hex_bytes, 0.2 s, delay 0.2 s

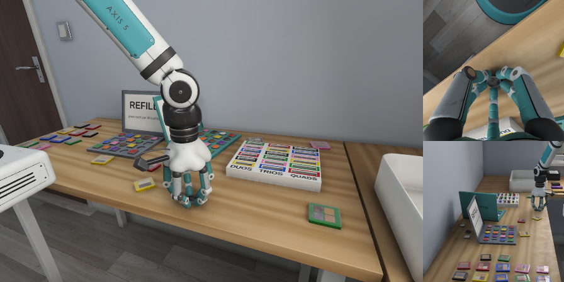R -63 318 428, 0 100 0, 38 0 93, 26, tips 0 -20 147, 20 -6 147, 13 17 147, -13 18 146, -20 -6 147. Base. Camera 333, -2 38 92, 100 4 0

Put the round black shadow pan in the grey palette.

7FC7FC7E5800800800F0580081B7F47D780C7E87F17E57EE81A7E17EC82280C7E6800800800
